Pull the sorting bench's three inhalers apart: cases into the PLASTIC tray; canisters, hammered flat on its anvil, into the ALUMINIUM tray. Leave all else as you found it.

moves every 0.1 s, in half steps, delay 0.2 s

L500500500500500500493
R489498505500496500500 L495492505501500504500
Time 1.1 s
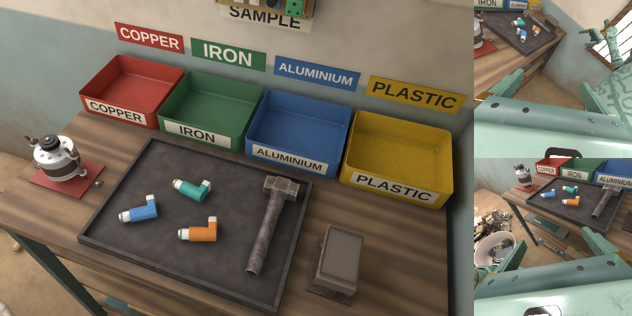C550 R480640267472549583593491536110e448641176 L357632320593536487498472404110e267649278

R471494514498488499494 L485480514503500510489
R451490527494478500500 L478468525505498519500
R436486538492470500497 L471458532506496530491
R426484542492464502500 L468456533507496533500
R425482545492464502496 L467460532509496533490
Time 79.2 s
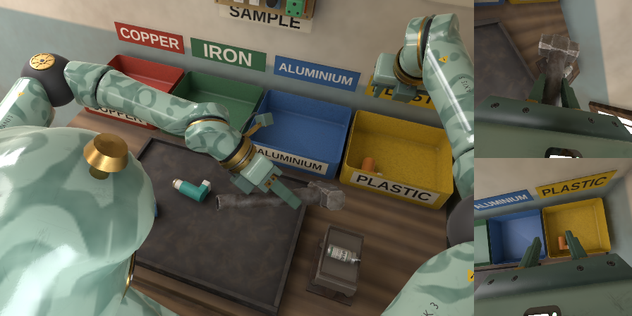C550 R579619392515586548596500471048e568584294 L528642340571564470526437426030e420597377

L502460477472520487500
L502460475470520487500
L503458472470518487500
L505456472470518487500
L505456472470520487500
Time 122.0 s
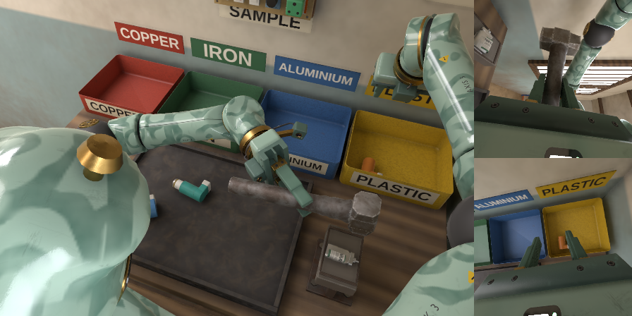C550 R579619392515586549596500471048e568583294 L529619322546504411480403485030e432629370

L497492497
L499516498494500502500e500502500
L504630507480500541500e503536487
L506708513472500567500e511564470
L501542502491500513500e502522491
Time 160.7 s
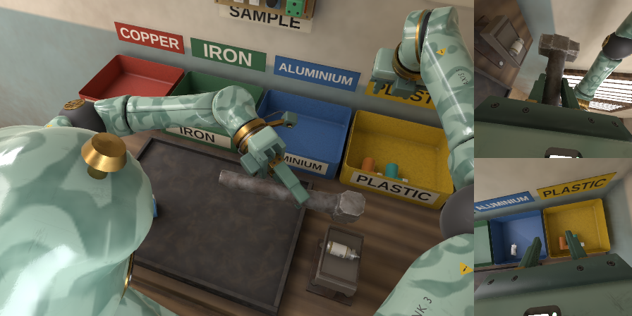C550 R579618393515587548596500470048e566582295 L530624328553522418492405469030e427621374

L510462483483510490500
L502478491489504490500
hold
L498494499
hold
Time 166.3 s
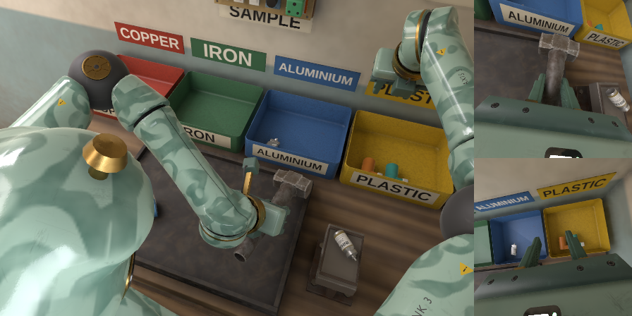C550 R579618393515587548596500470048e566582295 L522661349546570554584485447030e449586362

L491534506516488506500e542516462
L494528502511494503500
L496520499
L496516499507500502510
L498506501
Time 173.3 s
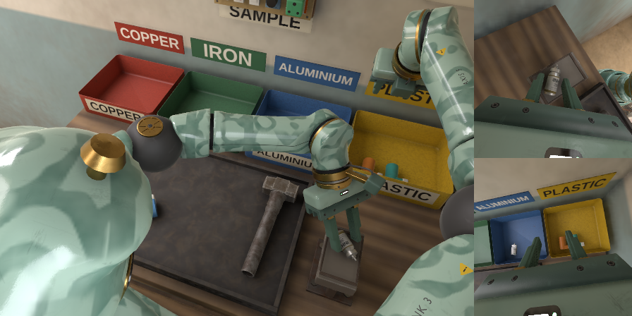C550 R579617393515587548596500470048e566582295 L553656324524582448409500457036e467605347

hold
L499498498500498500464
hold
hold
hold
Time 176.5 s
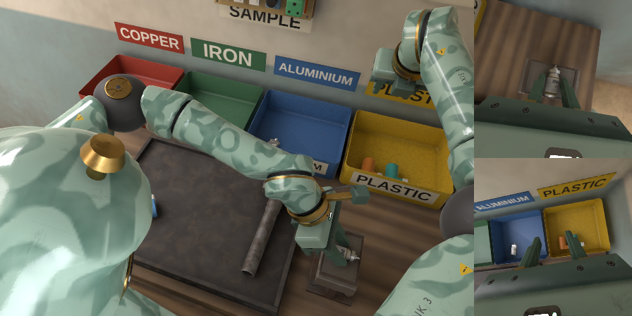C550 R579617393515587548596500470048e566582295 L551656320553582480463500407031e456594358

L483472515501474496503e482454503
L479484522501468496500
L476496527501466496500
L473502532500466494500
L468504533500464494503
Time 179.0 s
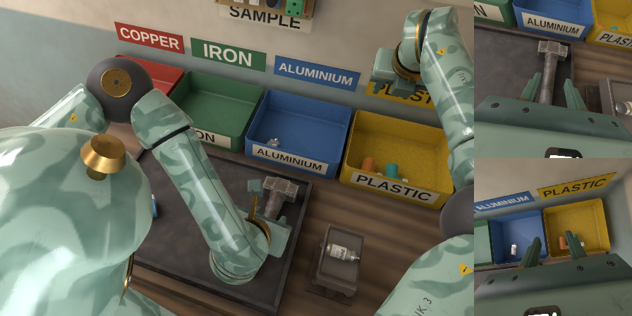C550 R579617393515587548596500470048e566582295 L518660344531567568591500458046e459581350

hold
hold
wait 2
L502510506
L505524511500500500496
L507538519
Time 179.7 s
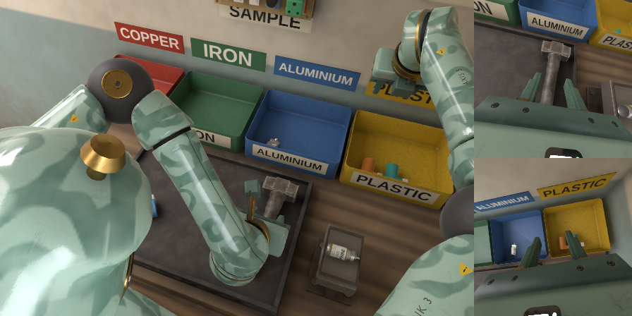C550 R579617393515587548596500470048e566582295 L517661345530566568592500460046e460581350

L509546525501498502497
L509544525
L510534520
L506522515
L503512510
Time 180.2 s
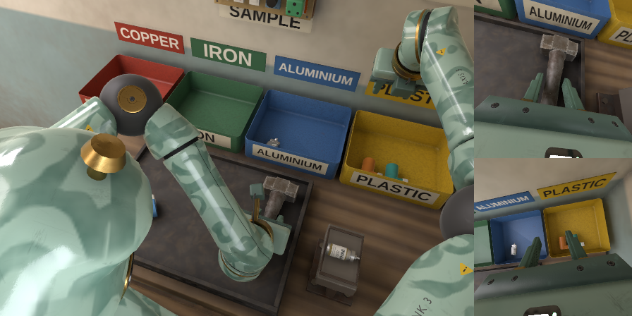C550 R579617393515587548596500470048e566582295 L520671351529567569592501461039e461589351

L502506506
hold
hold
L499500498500500500461
hold
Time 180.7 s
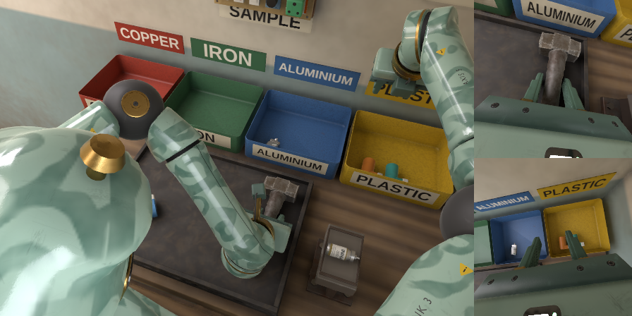C550 R579617393515587548596500470048e566582295 L521674353529567569592501461039e461592352

hold
hold
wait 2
L499476498499502498500
L501454496497504497500
L506434492492512492500
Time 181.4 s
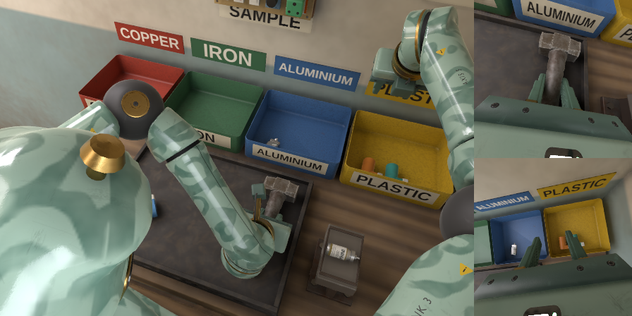C550 R579618393515587548596500470048e566582295 L520674352529567568592500460030e461592352

L509424485487522489500
L510434485484528488500
L511454487486528487500
L510470489486530487500e449500534
L510472489487530489500
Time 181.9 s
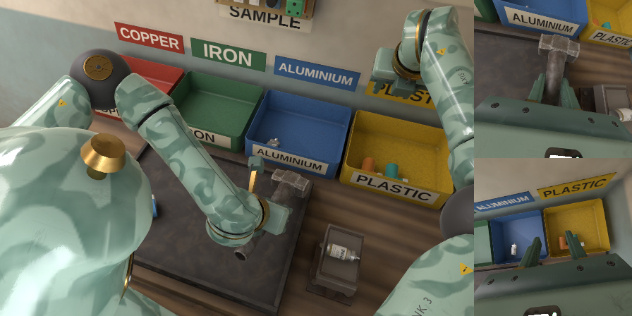C550 R579617393515587548596500471048e566582295 L522659349545574551583488445030e449584361

L508472490487530489500
L506472490484530488500
L506472490482528488500
L506472490482528488500
L503472489482528488500e457516518
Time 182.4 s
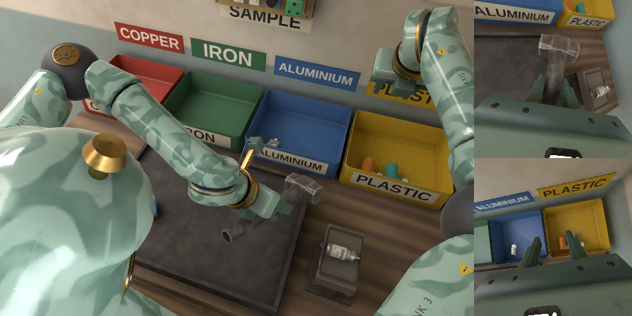C550 R579617393515587548596500470048e566582295 L525654346561576521562470427030e434588371

L503470487480526489500e460512515
L505468488478524489500e470512510
L505466486478524487500e473516509
L505466486478522487500e477522508
L505468486478522487500e482534509
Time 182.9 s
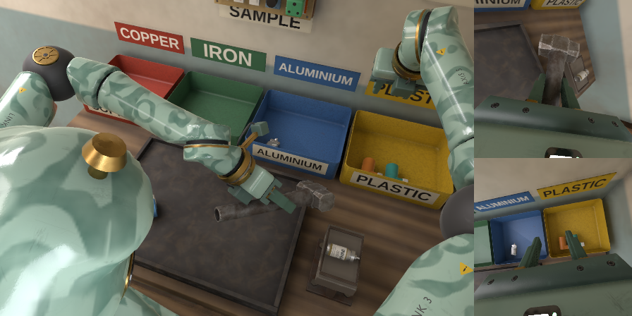C550 R579617393515587548596500471048e566582295 L526649343567573487540450423030e423592376

L507468486477520485500e488544507
L506470484476520486500e491554506
L506466484474520486500e499556502
L505464480474522486500
L506462478474522486500
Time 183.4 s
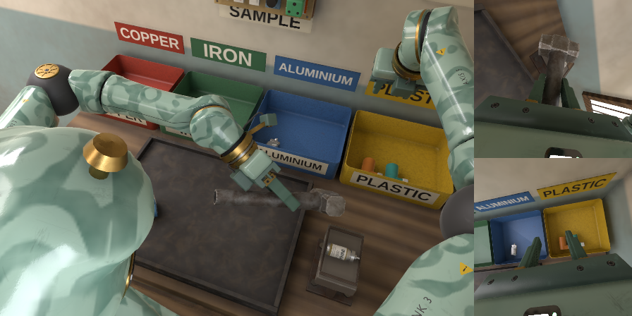C550 R579618393515587548596500470048e566582295 L528642338567560456518430431030e419602378

L506464476472520489500
L508462475472520489500
L507458473472520487500
L509454471470520487500
L509448471468518488500
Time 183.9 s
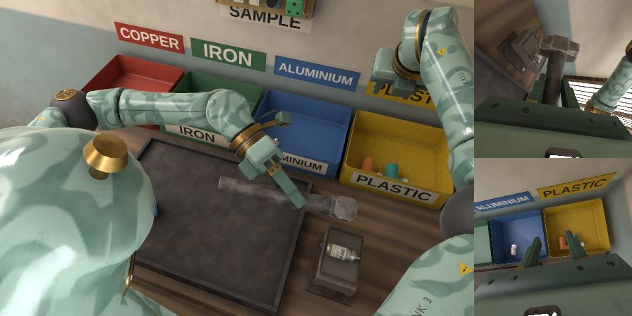C550 R579618393515587548596500470048e566582295 L530633332559539429498413450030e424616376

L510436466468516488500
L511432464468512488500
L509442471474510488500
L503458481481508491500
L499474490490504494500
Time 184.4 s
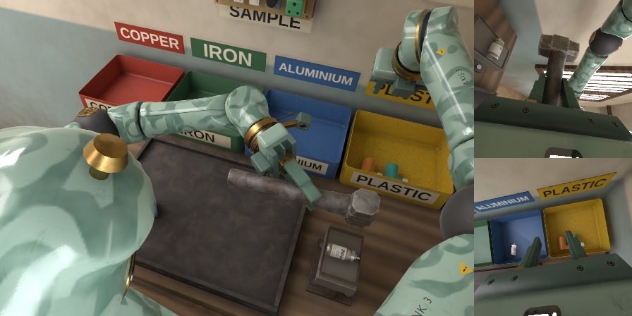C550 R579618393515587548596500470048e566582295 L533618324549512413484404478030e433623371

L498488494495502495500
hold
L498496499
L498496499497498497500
L497500490495490497500
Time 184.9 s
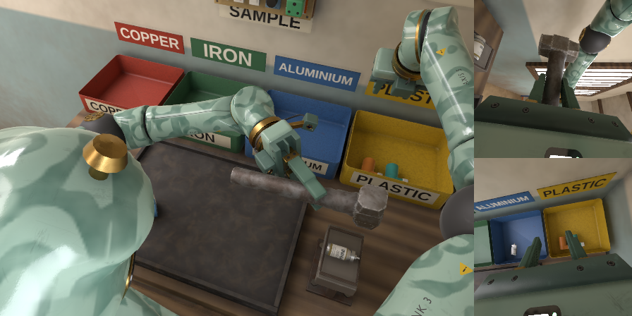C550 R579618393515587548596500471048e566582295 L533614322546505411482403485030e436625370

L496526486490482503500
L499640498478486541500
L503716510470494568500
L501542502492500510500
L494318487521502439500
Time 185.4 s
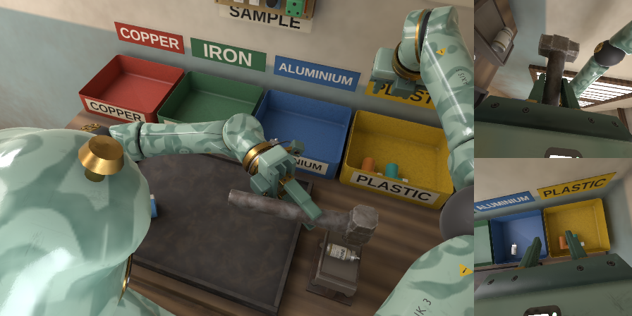C550 R578617393515587548596500470048e566582295 L533636322554508416506400494030e431632369

L491318482525502446500
L491424488
L498492501501500496500
hold
L499494498498500494500
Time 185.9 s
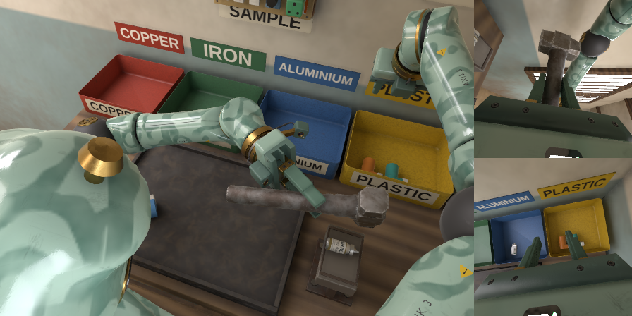C550 R578617393515587548596500471048e566582295 L533615320554503416483402486030e432629370

L497492495
hold
hold
hold
hold
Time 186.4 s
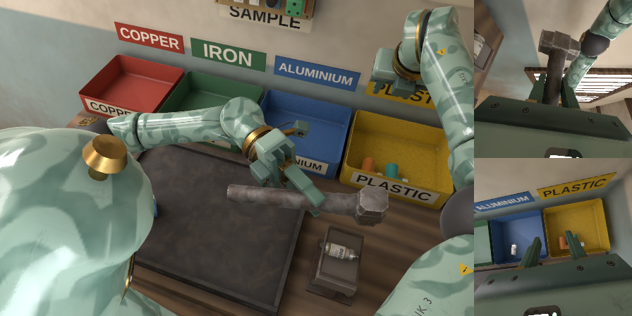C550 R579618393515587548596500470048e566582295 L533615321554503416483403486030e432629370

hold
hold
L499494498497500495500
hold
L497494497
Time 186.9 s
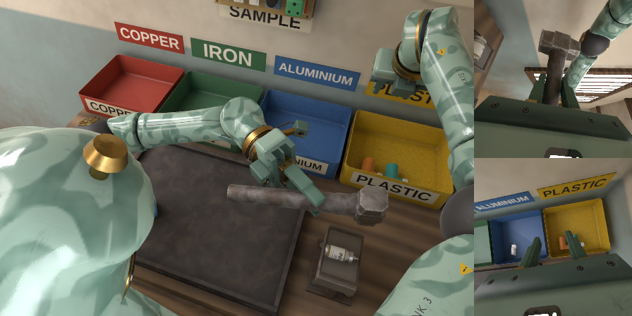C550 R579618393515587548596500470048e566582295 L533615321554502416483403486030e432629370

L492494494497502497500
L488508495493506504500
L495618503477504539500
L504718514467498569500
L501564504488498518500
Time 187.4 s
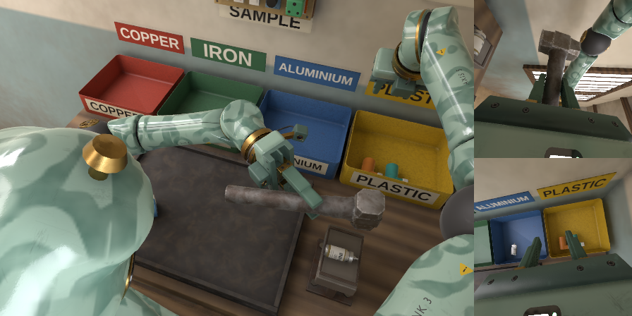C550 R579617393515587548596500470048e566582295 L532619320551501414488401491030e431630370

L494330485520502443500
L490308480529502445500
L490418486511502470500
hold
L501496504
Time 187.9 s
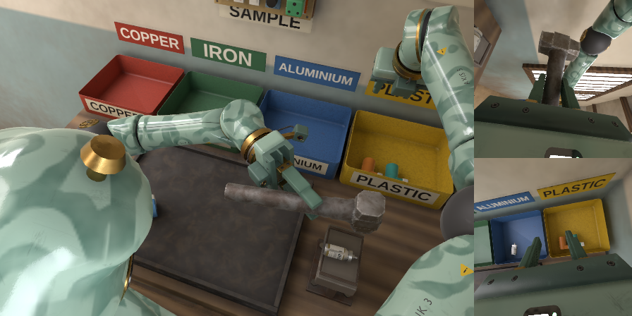C550 R578617393515587548596500470048e566582295 L531615319551501414483402489030e432630370

L498492499497500497500
hold
L501558502490498517500
L507694517475496561500e490548484
L502672516479496553500e492540486
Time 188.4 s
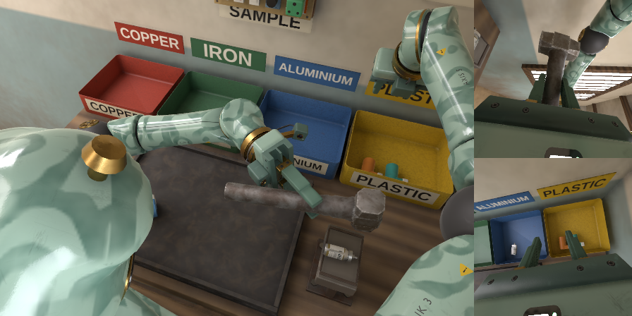C550 R579617393515587548596500470048e566582295 L531616320551500414484402490030e432630370

L495438497508498477500e494482510
L489308482530500442500e500436525
L489350482519502454500e506454513
L494462493e502496501
L501498502497500497500e502508499
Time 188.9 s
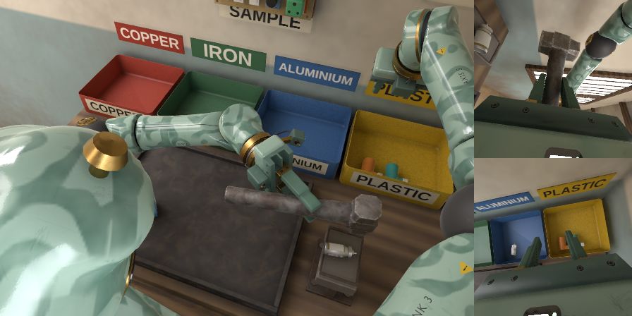C550 R579617393515587548596500471048e566582295 L531616320553503415486402488030e430629371

Le502504499
Le501504498
hold
L498494499
L503556510490498515500
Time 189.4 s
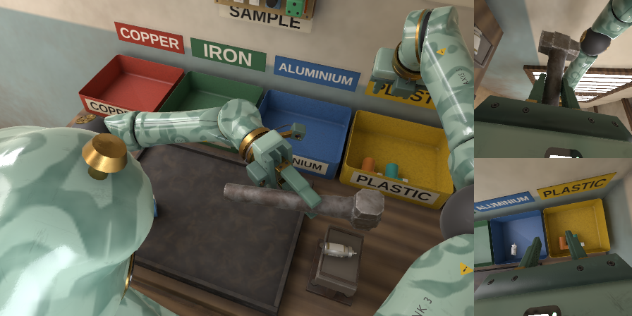C550 R579617393515587548596500471048e566582295 L531616320553502415485402488030e430628371

L507684527472496557500
L505660526474496550500
L498432499506498476500
L492306479530498440500
L488350478519502454500
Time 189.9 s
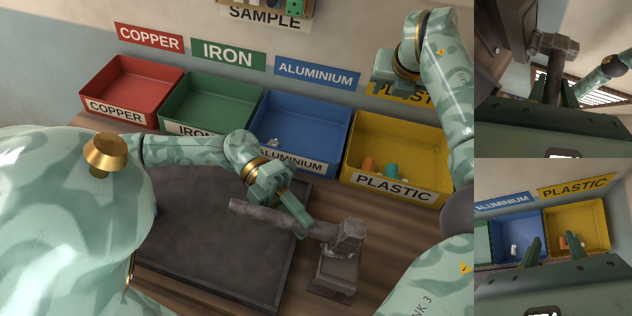C550 R579618394515587547596500470048e566582295 L532640324554504416509400501030e430637368

L494464493502502485500
hold
hold
hold
L498632501482496540500
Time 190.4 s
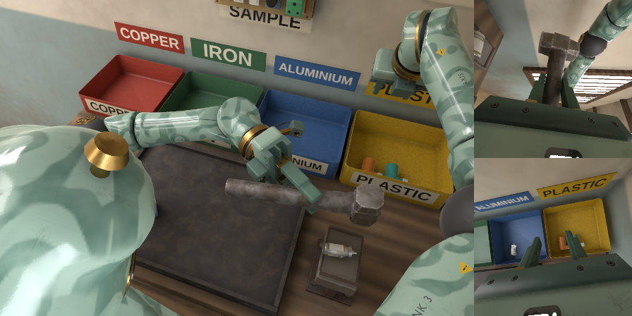C550 R579618394515587547596500471048e566582295 L532616322554501416484402489030e430629371

L500730506469494570500
L496556501491496515500
L494322487524500442500
L491318482527502445500
L491430488510502477500
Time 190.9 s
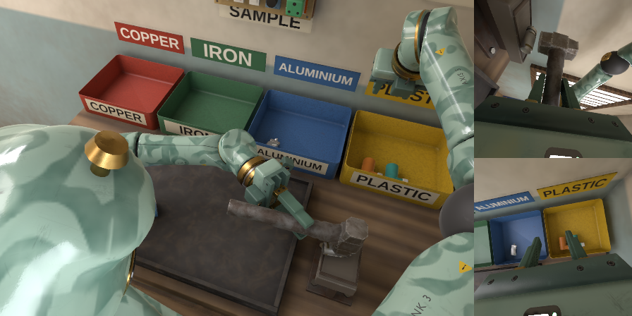C550 R579618394515587547596500471048e566582295 L532632323557503418501400497030e427637369

hold
L501496504
hold
hold
L504632507480496541500
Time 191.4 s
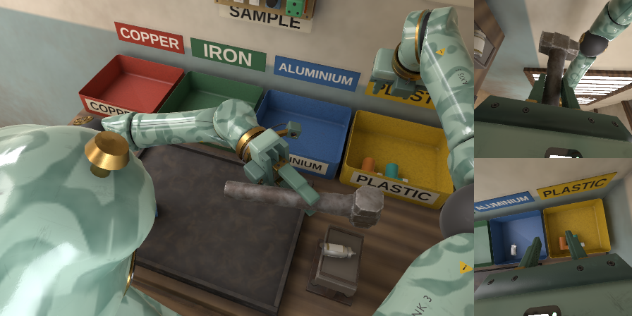C550 R579618394515587547596500471048e566582295 L531616321556502417485402488030e428629371

L505728517465494571500
L497558505490496515500
L494324485523500440500
L490320480526502443500
L491432488
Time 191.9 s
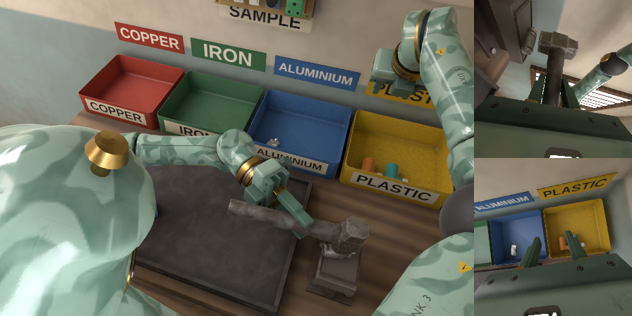C550 R579618394515587547596500471048e566582295 L532632323558503419501400497030e427638369

L499494502501500496500
L501496504
L500516500495500503500
L501632512479498539500
L502714524469496564500
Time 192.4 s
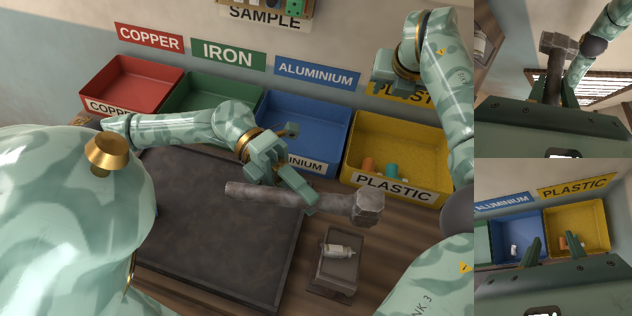C550 R579618394515587547596500471048e566582295 L531616322557501418485402488030e428630371

L498544509492496510500
L494326485524498444500
L490320480527500447500
L490422486512502476500
L498492501
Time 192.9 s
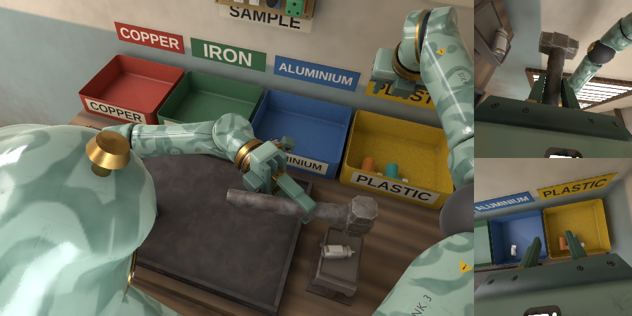C550 R579618394515587548596500470048e566582295 L531619323559500419487401491030e426634370

hold
hold
hold
L497492495
L497492495
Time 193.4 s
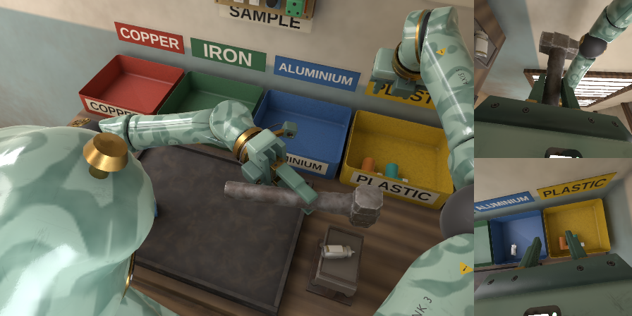C550 R579617393515587548596500470048e566582295 L530616322558501419485402488030e427631371

L497492495
hold
hold
hold
L504632507481498538500
L504728514470496568500
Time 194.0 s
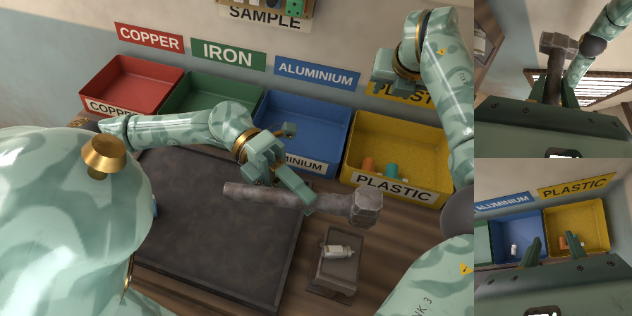C550 R579618393515587548596500470048e566582295 L530616322558501419485402488030e426630371

L497558503493498514500
L492324486525502439500
L491320482526502443500
L493428488
hold
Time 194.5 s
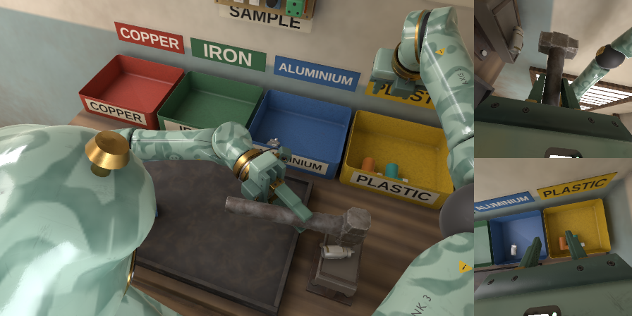C550 R579618394515587547596500471048e566582295 L530625323559503419492401491030e426634371

L501496502499500496500
L498494499
hold
hold
hold
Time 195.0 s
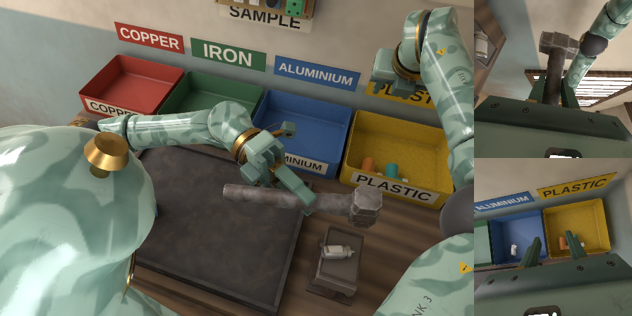C550 R579618393515587547596500471048e566582295 L530616322559502419484402486030e426631372

L500496500
L500496500
L500496500
hold
hold
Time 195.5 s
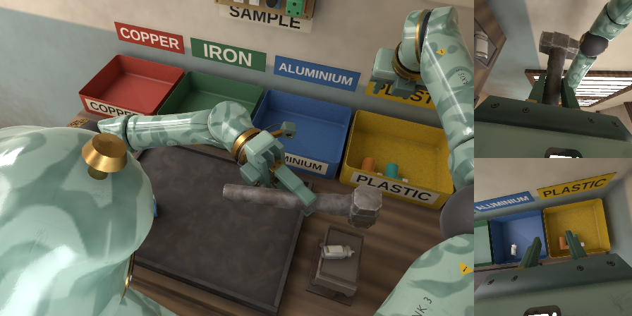C550 R579618393515587548596500470048e566582295 L530617322559502419484402486030e426631371

hold
L501630504480498541500
L500722506467498571500e493554481
L496554499490500515500e494508500
L495324489524500444500e499450521
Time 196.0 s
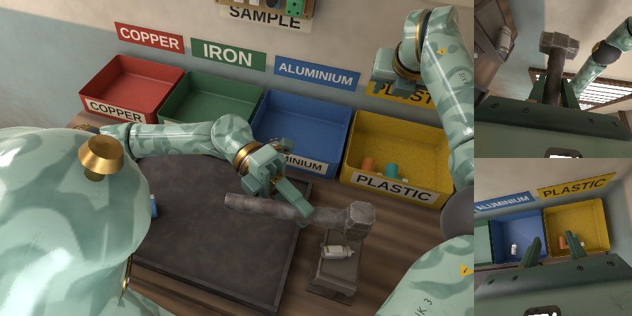C550 R578617393515587548596500470048e566582295 L530636322558508419506400495030e426634370

L491322484527500447500e504442522
L491432488e502478506
L498490501501500496500e500500500
Le499504498
L498496499
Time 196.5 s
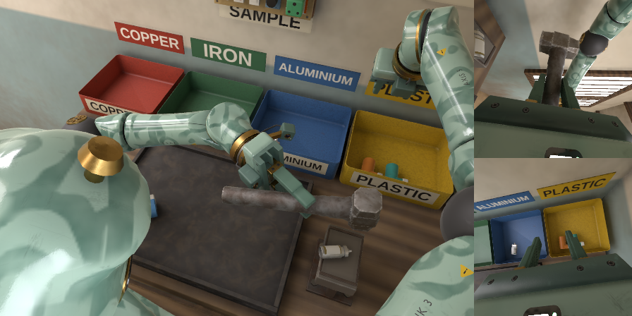C550 R578617393515587548596500470048e566582295 L529616321559502419484402486030e425629372

hold
hold
hold
L499502502504496499500
L496508507511492503500
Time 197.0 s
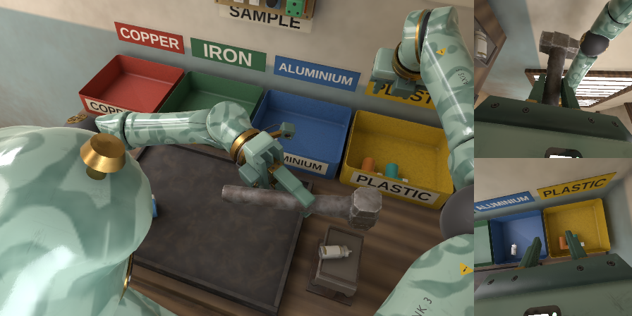C550 R579618393515587548596500470048e566582295 L529617321559502419485402486030e425629372

L489514513519492507500
L486520518524490512500
L487522522528488513500e481446515
L487522520528490511500e485442512
L488520518527490509500e488442509
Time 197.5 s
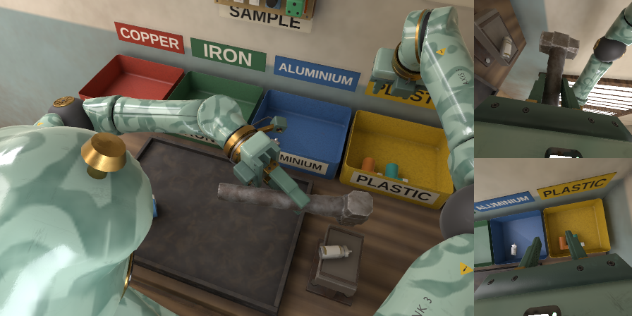C550 R579618393515587548596500471048e566582295 L528622325564524426498405468030e421620376

L489520520530488511500e489442505
L488516518529486509500e492440500
L490516517529486507500e493438498
L490518517529484507500e498438494
L491518519529484507500e503436489
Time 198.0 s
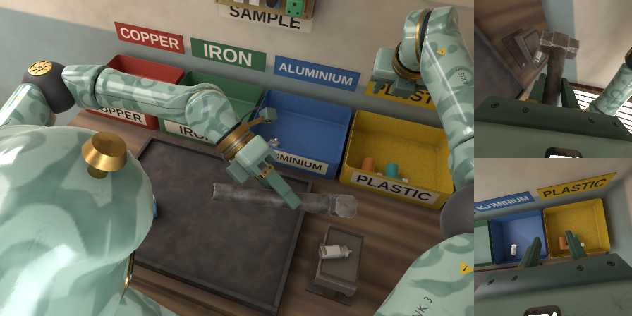C550 R579618393515587548596500470048e566582295 L525630331566552446518419443030e418601378

L493516519527484507500e509428481
L492518517527482509500e518428474
L492520517527480509500e519428470
L494520518527480507500e529442468
L495522522527480507500e534448464
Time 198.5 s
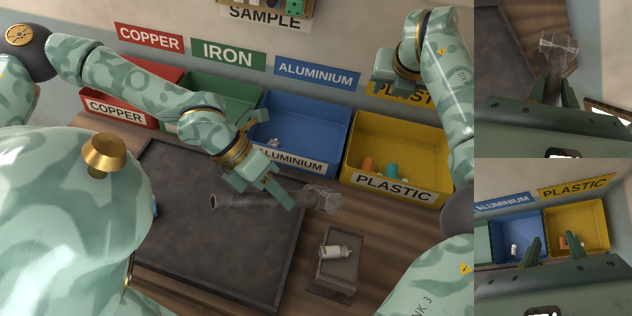C550 R579617393515587548596500471048e566582295 L523638336565572475538441429030e420580373

L495522520525480508500e538456463
L495524520524476506500e543472466
L497524519526476503500e544484470
L498526517525476502500e550494470
L498528515525474500500
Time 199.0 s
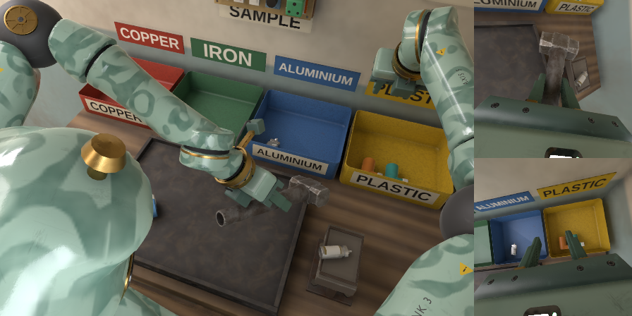C550 R579618393515587548596500470048e566582295 L522646343558581507559464428030e430567364

L499528511526472495500
L500528506525472493500
L499528504525474493500
L495526505526474495500
L492528508527474499500
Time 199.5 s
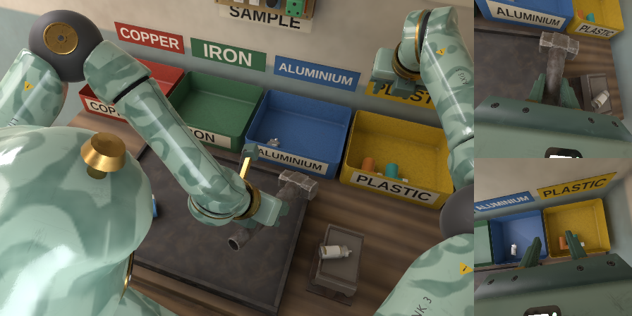C550 R579618393515587547596500470048e566582295 L522655346552575540577479440030e444566355

L492530510526474503500e564532452
L490536511524476506500e555548467
L489540511523480508500e549558474
L490536509516488506500e535548482
L492530502509494504500e521540494
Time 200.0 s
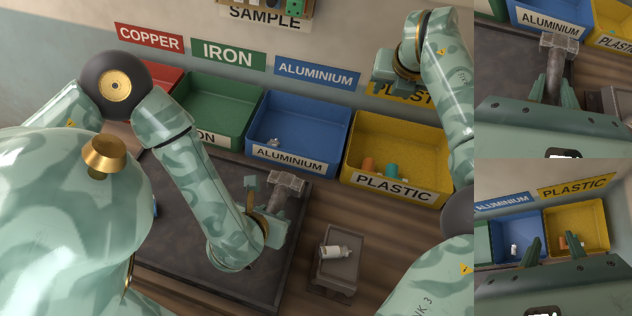C550 R579618393515587548596500470048e566582295 L520666349537565567590494456030e461574344

L494522500506498500500e512532499
L498516501507500502510e507524502
hold
hold
L497502497
